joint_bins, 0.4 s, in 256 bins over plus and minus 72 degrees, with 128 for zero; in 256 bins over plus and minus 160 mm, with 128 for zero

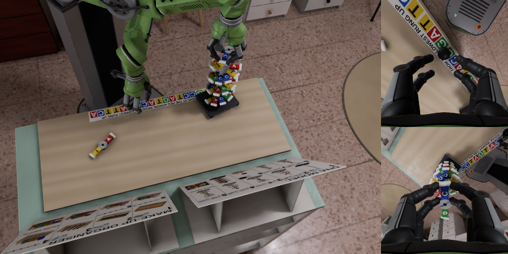R joints -27 18 55 44 124 149 -53, 544 57 301, 1 10 -100, -94 -34 -4, 18, tips 18 -16 146, 18 18 146, -18 17 146, -18 -17 147. L joints -52 0 42 47 145 108 128, 353 -153 60, 0 0 -100, -34 94 0, 42, tips 18 29 146, 18 -29 146, -18 -29 147, -18 29 147. Torso joints 837. Base. Camera 907 -552 1063, -30 40 -87, 73 69 6

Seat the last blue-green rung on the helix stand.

128 127 127 130 129 127 128 7 128 128 128 128 128 128 128 128 128 128 128 128 128 128 128 128 128 128 128 85 128 128 128 128 128 128 128 128 128 128 128 128 128 128 128 128
